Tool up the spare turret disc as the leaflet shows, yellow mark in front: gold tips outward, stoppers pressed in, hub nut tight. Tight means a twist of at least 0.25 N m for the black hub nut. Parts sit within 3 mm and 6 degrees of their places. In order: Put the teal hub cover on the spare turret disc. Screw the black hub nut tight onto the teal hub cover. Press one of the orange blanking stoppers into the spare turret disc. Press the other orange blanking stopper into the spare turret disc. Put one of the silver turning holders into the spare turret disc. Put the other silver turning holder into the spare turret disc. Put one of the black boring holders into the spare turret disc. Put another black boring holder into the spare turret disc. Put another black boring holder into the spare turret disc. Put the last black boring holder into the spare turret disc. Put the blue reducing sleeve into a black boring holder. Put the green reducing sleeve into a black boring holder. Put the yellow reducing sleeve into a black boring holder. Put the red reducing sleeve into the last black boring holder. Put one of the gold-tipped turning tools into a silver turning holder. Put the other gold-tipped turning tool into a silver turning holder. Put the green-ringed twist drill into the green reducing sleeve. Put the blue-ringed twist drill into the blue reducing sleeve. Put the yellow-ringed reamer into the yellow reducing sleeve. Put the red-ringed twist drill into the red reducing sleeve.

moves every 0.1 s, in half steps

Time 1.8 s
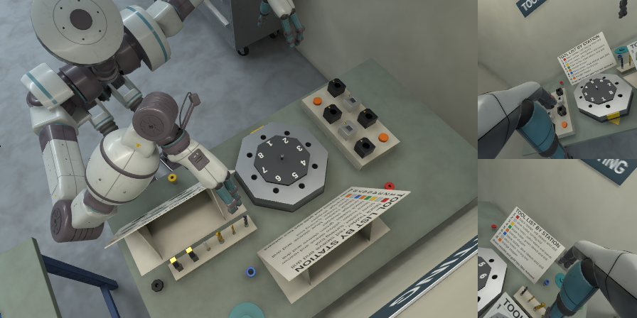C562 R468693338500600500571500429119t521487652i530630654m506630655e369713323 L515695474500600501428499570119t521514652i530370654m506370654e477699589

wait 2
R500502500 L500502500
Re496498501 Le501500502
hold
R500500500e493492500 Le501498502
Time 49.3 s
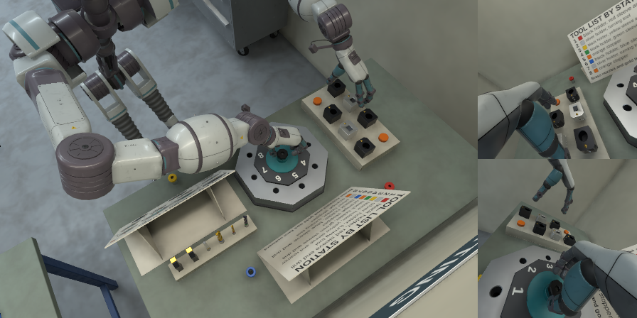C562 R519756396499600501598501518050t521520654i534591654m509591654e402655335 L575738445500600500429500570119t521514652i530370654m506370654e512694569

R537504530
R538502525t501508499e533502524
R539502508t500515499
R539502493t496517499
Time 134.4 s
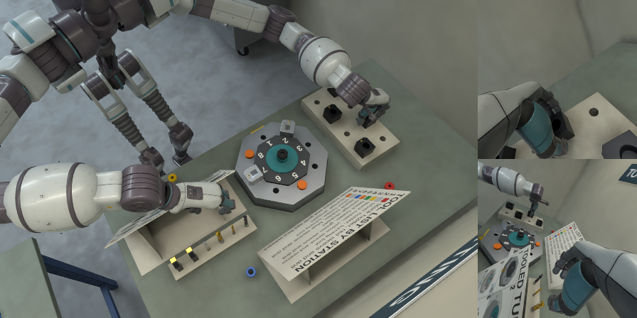C562 R461714330500600500600500509046t521525653i534591655m509591655e322649317 L599765435501600502416502447058t521481653i534403655m510403655e517726519

hold
hold
hold
Lt500496500i499504500m499504500
Lt500495500i499505500m499506500
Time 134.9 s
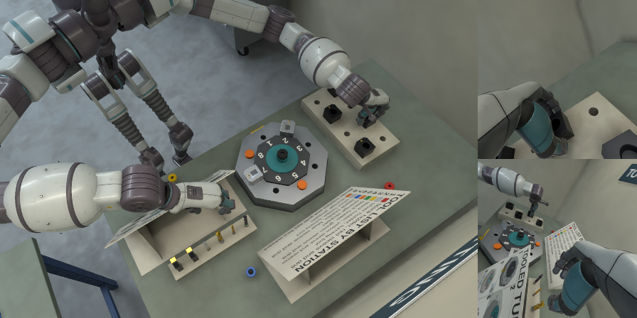C562 R461714330500600500600500509046t521525653i534591655m509591655e322649317 L600766435502600501415502447054t521479653i534405655m509405655e517726519

Lt500495500i500505500m500506500
Lt500496500i500505500m500506500
Lt500501500i500505500m500506500
L500500500i500505500m500501499
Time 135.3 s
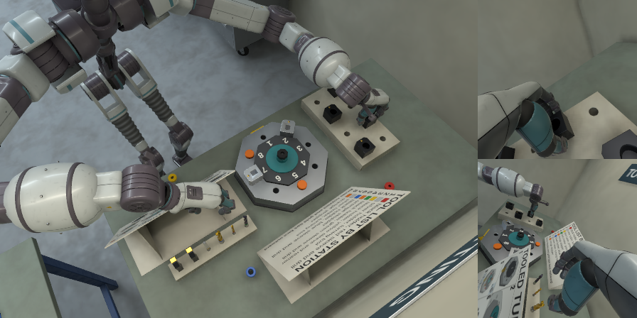C562 R461714330500600500600500509046t521525653i534591655m509591655e322649317 L600766435502600501416502447048t521478653i534410655m509410655e517726519

Lt501492499i500503499m500504498
Lt501482497i499505498m500507497
L499496498t502476495i499508498m500510497
L499482498
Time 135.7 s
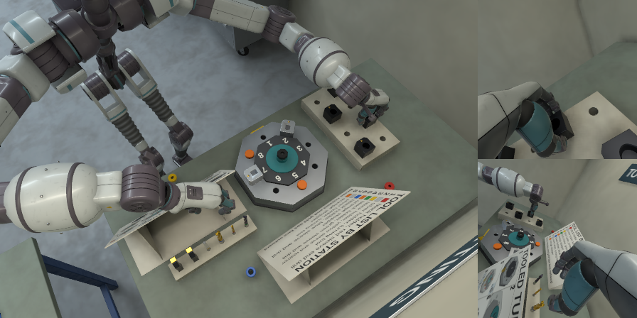C562 R461714330500600500600500509046t521525653i534591655m509591655e322649317 L599766435501600502415502447045t522475653i534410654m509410654e517726519

L500464500i499510499m499511497e510482501
L500442500t501479496m499512497e513474501
L498426501e513474498
L494430499500504500500e511478498
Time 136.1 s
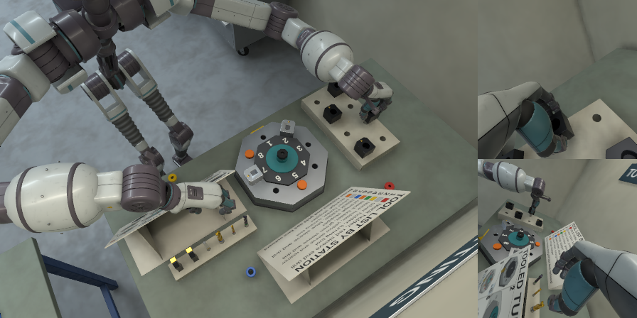C562 R461714330500600500600500509046t521525653i534591655m509591655e322649317 L600754435502600501415502447045t522475653i533410655m509411655e519722519

L492446496500508500500e507482503
L485470488501516502500e504488509
L481484482501524502500e501494516
L474492476501532502500e498498523
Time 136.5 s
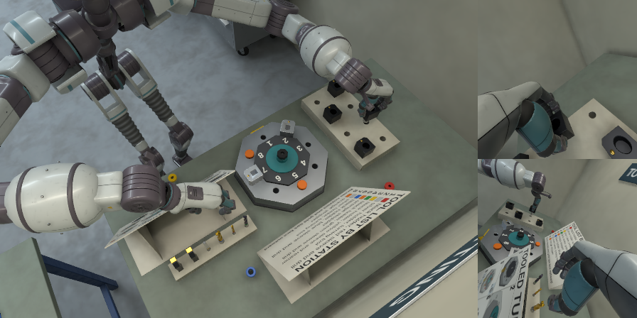C562 R461714330500600500600500509046t521525653i534591655m509591655e322649317 L596750432501600502409502459045t522475653i533410655m509411655e520720521

L472490476500536500500e497496528
L467492476500538500500e497496531
L466492475498538501500e497496528
L468492473498538501500e496496527
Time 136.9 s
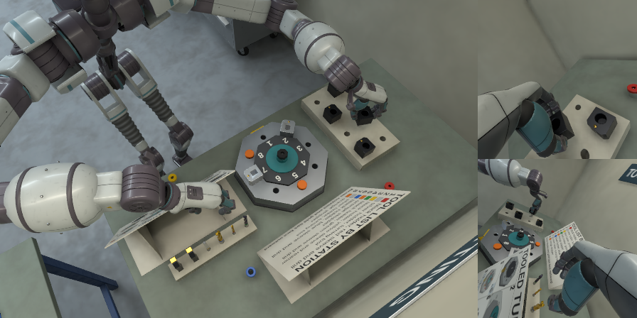C562 R461714330500600500600500509046t521525653i534591655m509591655e322649317 L590749427502600502401502486045t522475653i533411655m509411655e519719527

L469492472498538501500e497496524
L471492474498538501500e498496523
L469494475499538503500e498496523
L469492475498538501500e499494520
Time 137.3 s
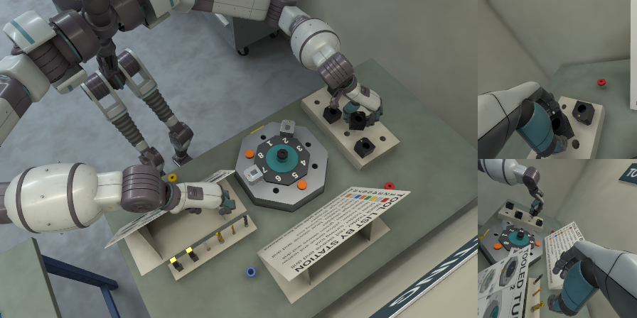C562 R461714330500600500600500509046t521525653i534591655m509591655e322649317 L583749421501600502401501515045t522475653i533410655m509411655e519718531

L469492472498538501500e498494518
L469492475498538501500
L469492475498538501500
L471492474498538501500
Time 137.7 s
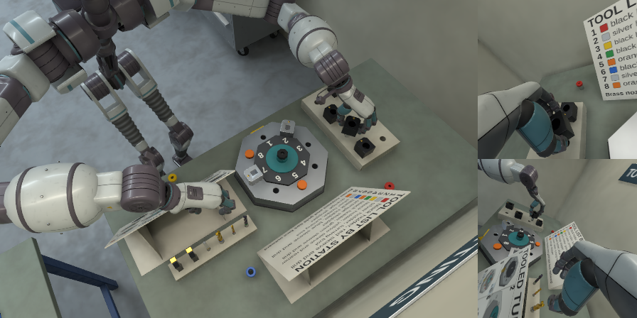C562 R461714330500600500600500509046t521525653i534591655m509591655e322649317 L577749415501600501409500542045t522475653i533410655m509411655e519717534

L469492472498540501500
L469490472498538501500
L468490473498538501500
L468490473498538501500
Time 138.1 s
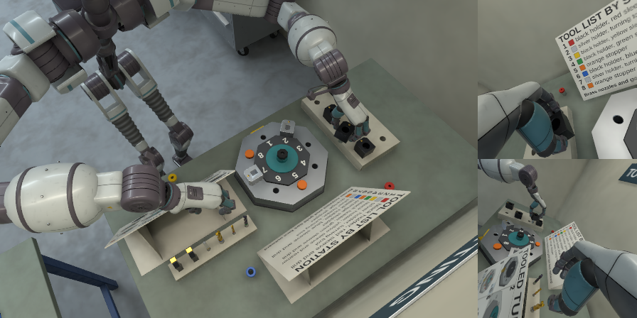C562 R461714330500600500600500509046t521525653i534591655m509591655e322649317 L570748409501600501425500566045t522475653i533410655m509411655e519717535

L471492474498538501500
L471492474498538501500
L471492474498538501500e504492492
L469492472498538501500e505492489
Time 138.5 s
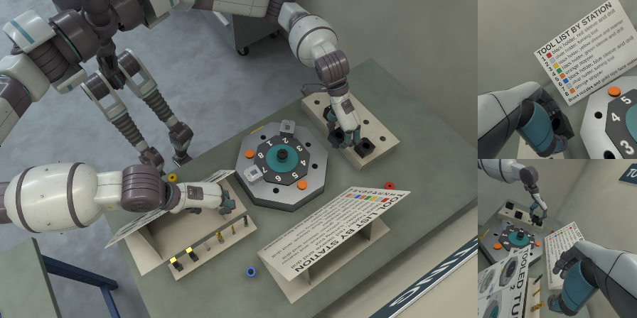C562 R461714330500600500600500509046t521525653i534591655m509591655e322649317 L564748404501600500446500584045t522475653i533410655m509411655e519716534

L469492472498538501500
L468494473500538500500
L471492474500538500500
L471490474498538501500
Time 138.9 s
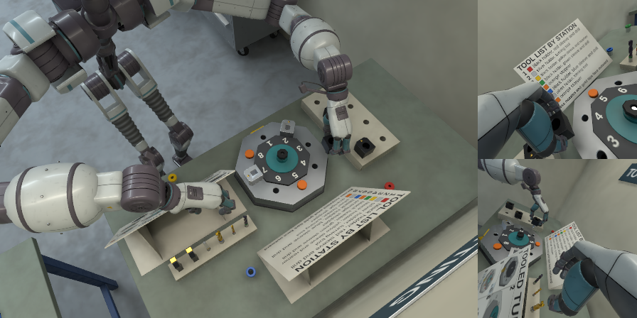C562 R461714330500600500600500509046t521525653i534591655m509591655e322649317 L557747398501600500472500596045t522475653i533410655m509411655e520716530

L471490474498538501500
L469492472500538500500
L468492473500538500500
L471492474498536501500
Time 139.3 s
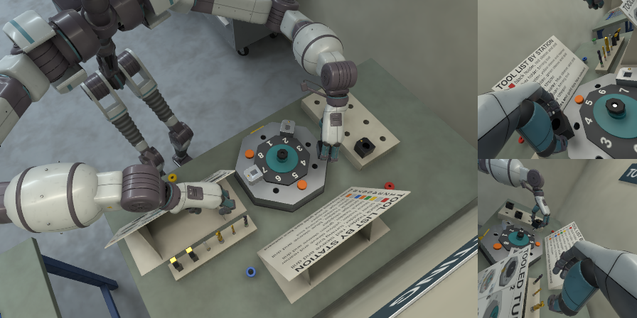C562 R461714330500600500600500509046t521525653i534591655m509591655e322649317 L551747392500600499501501600045t522475653i533410655m509411655e520717524

L472492476498536501500
L477498480500530500500
L480504485500522500500
L489514491500514500500
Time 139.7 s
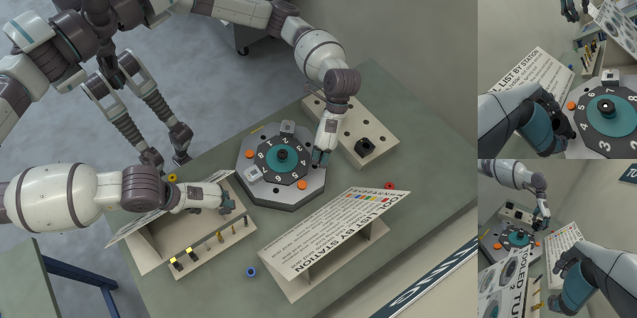C562 R461714330500600500600500509046t521525653i534591655m509591655e322649317 L546748388500600499521501598045t522475653i533410655m509411655e520719518

L494518494
L497512499t500479495
hold
hold
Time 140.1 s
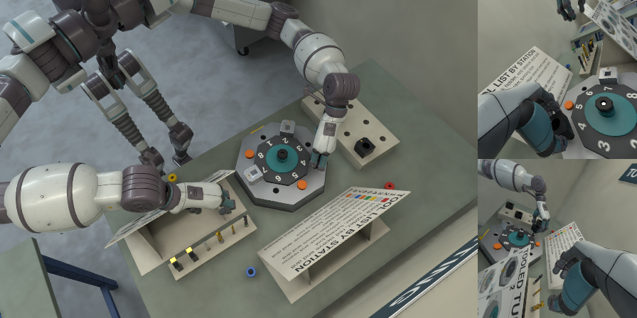C562 R461714330500600500600500509046t521525653i534591655m509591655e322649317 L546751388499600499522501598045t521475653i533411655m509411655e520720517

hold
hold
hold
L498494501
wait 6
L498496501499500498500
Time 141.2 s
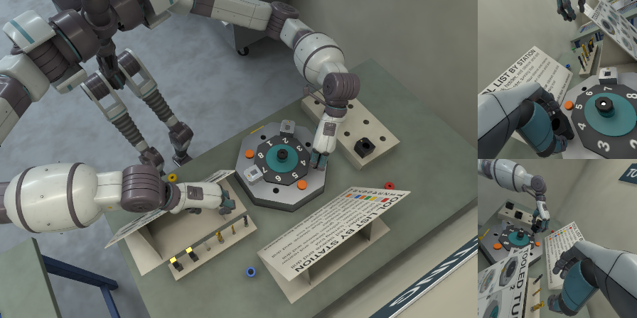C562 R461714330500600500600500509046t521525653i534591655m509591655e322649317 L546751388500600499522501598045t521475653i533411655m509411655e520720517

L498498501498502497500
hold
L497496499499500498500
L497500499
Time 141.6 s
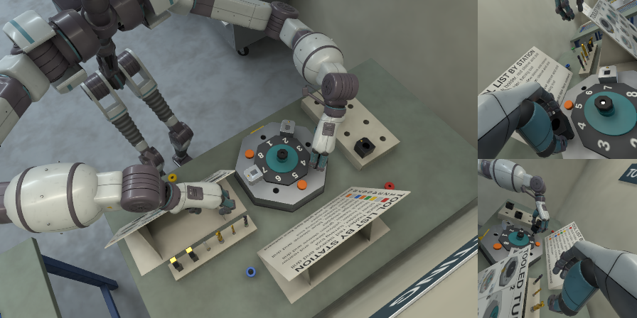C562 R461714330500600500600500509046t521525653i534591655m509591655e322649317 L546752388501600498522502597045t521475653i533411655m509411655e520721518

L498506501499500498500
L498512501
L498520501e499504506
L498530501e498506504
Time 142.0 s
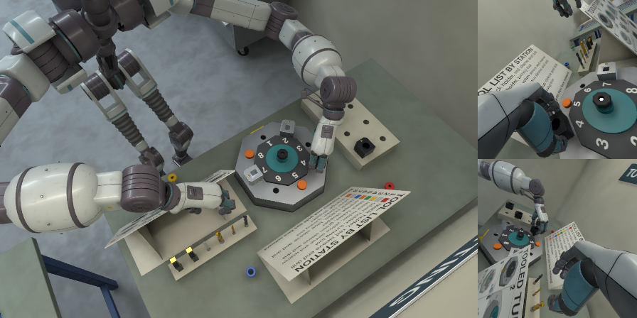C562 R461714330500600500600500509046t521525653i534591655m509591655e322649317 L546756388502600497523502597045t521475653i533411655m509410655e519722518

L500536500e495512503
L500528500e494510502
L498518501e496506501
Le498502501
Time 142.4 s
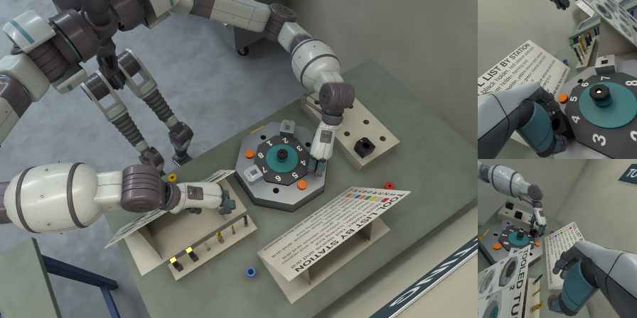C562 R461714330500600500600500509046t521525653i534591655m509591655e322649317 L546763388501600497523502597045t521475653i533411655m509410655e518724519

L498498501
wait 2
L498500501t501484497i500508498m500509497
Lt500495499i500503499m500503499
Lt500501500i500499500m500499500
hold
Li500499500m500499500
Lt500501500i500499500m500499500
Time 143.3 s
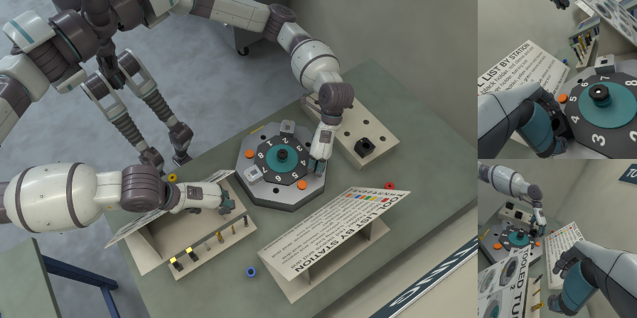C562 R461714330500600500600500509046t521525653i534591655m509591655e322649317 L545763388502600497523502597049t520478653i534408655m509408655e518724519

Lt500503500i500497500m500497500
Lt501506500i500493500m500493499
Lt501504500i500495500m500495499
Lt501501500
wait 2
L502500499
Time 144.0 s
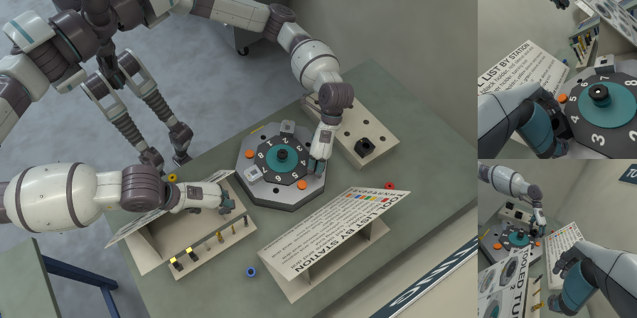C562 R461714330500600500600500509046t521525653i534591655m509591655e322649317 L545763388502600497523502597058t521482653i534403655m509403654e518724519

hold
hold
hold
L500484500
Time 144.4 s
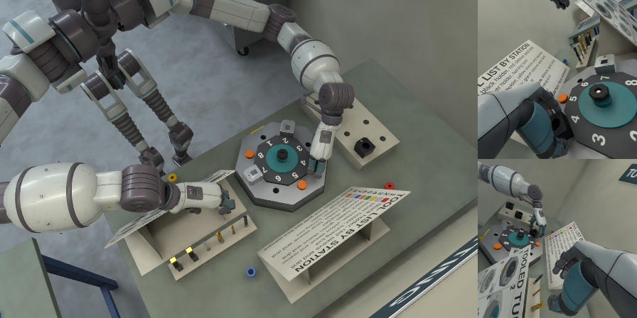C562 R461714330500600500600500509046t521525653i534591655m509591655e322649317 L546763388502600497523502597058t521481653i534403655m509403654e518724519

L501466502
L503446505501502502500
L505440511503504501500
L511450527504510502500
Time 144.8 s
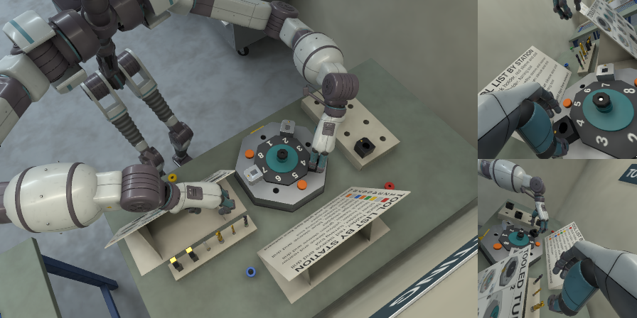C562 R461714330500600500600500509046t521525653i534591655m509591655e322649317 L546752390501600498525501597058t521481653i534403655m509403654e520721518

L517472544508518504500
L527488561510526508500
L532498573512532511500e509474506
L535500578512534511500
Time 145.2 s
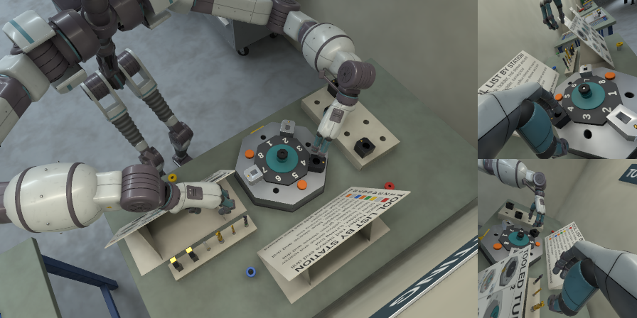C562 R461714330500600500600500509046t521525653i534591655m509591655e322649317 L552749404496600505544497590058t521481653i534403655m509402654e521716520

L535500578512534511500
L534504579513534513500
L534502579512534514500
L534500579512534514500
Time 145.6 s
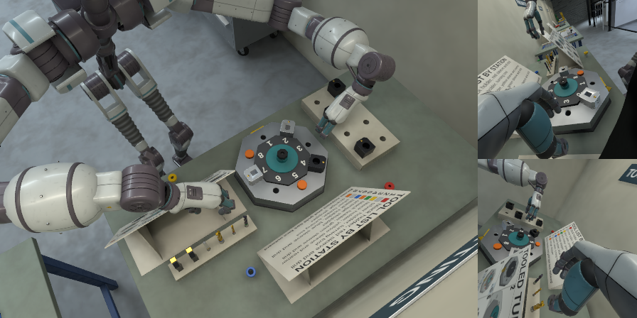C562 R461714330500600500600500509046t521525653i534591655m509591655e322649317 L559749421490599514565496576058t521481653i534403655m509402654e523712520

L534502579512534514500
L532502577510532515500e512474485
L529506572510530515500e515460490
L525516558511526512500e513462487
